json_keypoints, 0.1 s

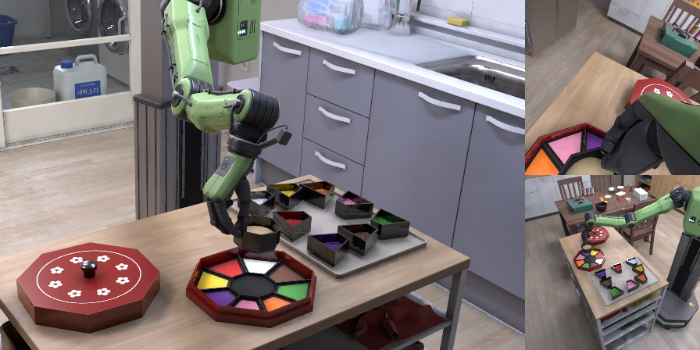R 577 -551 146, 21 17 -96, -29 -93 -23, 0, tips 15 39 125, 24 54 125, 7 53 125, -10 43 56. Base. Camera 1363 -1515 788, -56 73 -39, 78 62 5
{"arm": {"points": [551.7, -571.2, 261.5, 579.5, -541.6, 148.1, 573.8, -560.2, 143.6], "thumb": [15.4, 39.4, 124.6], "index": [23.6, 54.0, 125.0], "middle": [6.6, 53.2, 125.0], "ring": [-10.2, 42.9, 56.2]}, "base": [0.0, 0.0, 0.000]}

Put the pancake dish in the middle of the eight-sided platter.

{"arm": {"points": [551.6, -571.7, 239.1, 579.6, -541.8, 125.9, 573.9, -560.4, 121.3], "thumb": [15.5, 49.9, 120.9], "index": [22.7, 49.5, 123.2], "middle": [5.7, 46.4, 122.0], "ring": [-10.2, 42.0, 56.8]}}
